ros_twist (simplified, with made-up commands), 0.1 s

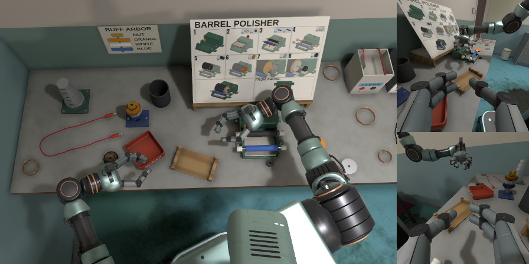R 462 -202 112, 0 96 -29, 100 0 0, 20, tips 0 -19 145, 12 18 146, -12 18 147. L 461 77 155, 0 -95 -30, -100 0 0, 20, tips 0 19 145, 12 -18 146, -12 -18 147. Base. Camera 95 57 1256, 33 -15 -93, -44 -90 -1

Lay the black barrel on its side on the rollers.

right_twist: {linear: {x: 0.000, y: 0.000, z: 0.000}, angular: {x: 0.00, y: 0.00, z: 0.00}}
right_gripper: {position: 0.021}
right_thumb: {thumb_x: 0.000, thumb_y: 0.000, thumb_z: 0.000}
right_index: {index_x: 0.000, index_y: 0.000, index_z: 0.000}
right_middle: {middle_x: 0.000, middle_y: 0.000, middle_z: 0.000}
left_twist: {linear: {x: 0.000, y: 0.000, z: 0.000}, angular: {x: 0.00, y: 0.00, z: 0.00}}
left_gripper: {position: 0.021}
left_thumb: {thumb_x: 0.000, thumb_y: 0.000, thumb_z: 0.000}
left_index: {index_x: 0.000, index_y: 0.000, index_z: 0.000}
left_middle: {middle_x: 0.000, middle_y: 0.000, middle_z: 0.000}
cmd_vel: {linear: {x: -0.010, y: 0.058}, angular: {z: 0.49}}
